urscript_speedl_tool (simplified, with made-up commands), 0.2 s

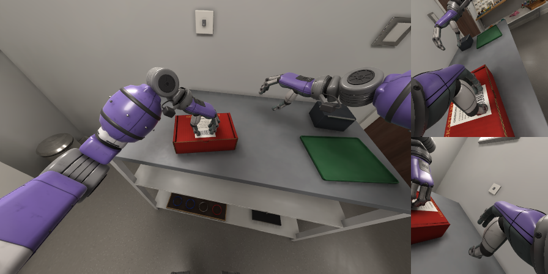R 234 281 440, -32 86 38, -56 -50 66, 59, tips 15 9 124, 21 84 125, 4 84 125, -12 85 122. L -1 359 349, 2 100 -1, -97 2 -25, 34, tips 14 -22 124, 21 -71 125, 4 -71 125, -12 -72 122. Base. Head 0 48. Camera 442, 0 74 67, 100 0 0

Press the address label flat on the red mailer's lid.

right: speedl(in_tool([0.000, 0.000, 0.000, 0.00, 0.00, 0.00]), a=5)
right: rq_move(96)
right: set_thumb([0.000, 0.000, 0.000])
right: set_index([0.000, 0.000, 0.000])
right: set_middle([0.000, 0.000, 0.000])
right: set_ring([0.000, 0.000, 0.000])
left: speedl(in_tool([-0.004, 0.017, -0.117, 0.03, -0.02, -0.09]), a=5)
left: rq_move(152)
left: set_thumb([0.004, 0.024, 0.001])
left: set_index([0.000, -0.022, 0.002])
left: set_middle([0.000, -0.024, 0.002])
left: set_ring([0.000, -0.020, 0.000])
set_base([0.000, 0.000, 0.00])
set_head([0.00, 0.00])
